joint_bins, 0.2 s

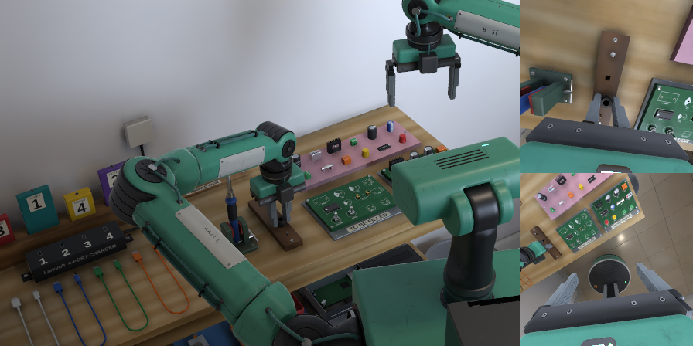R joints 135 18 -108 76 -49 98 -125, 575 -62 334, 0 0 -100, 0 -100 0, 110. L joints 118 39 -125 98 110 -72 70, 610 235 34, 0 0 -100, 36 -93 0, 21. Torso joints 447. Base. Camera -838 337 1283, 79 -4 -61, -11 -99 -8

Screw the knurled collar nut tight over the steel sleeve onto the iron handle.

128 128 128 128 128 128 128 255 132 129 130 127 131 123 130 37 128 128 128 128
